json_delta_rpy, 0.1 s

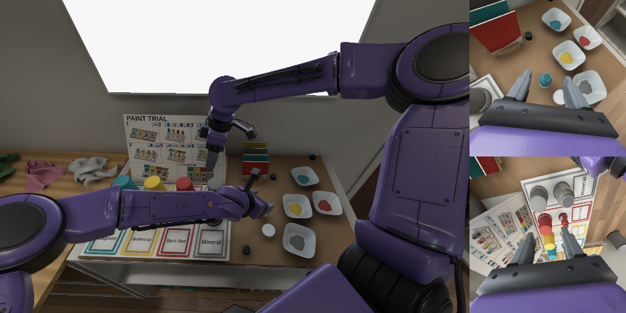R 511 -165 283, 13 22 -97, -87 50 0, 52. L 374 -278 141, 18 -68 -71, -97 -26 0, 63. Base. Camera 122 -38 683, 63 -34 -70, -47 -88 0

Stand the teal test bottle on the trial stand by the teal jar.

{"left": {"position": {"x": 0.4, "y": -0.6, "z": -2.0}}}
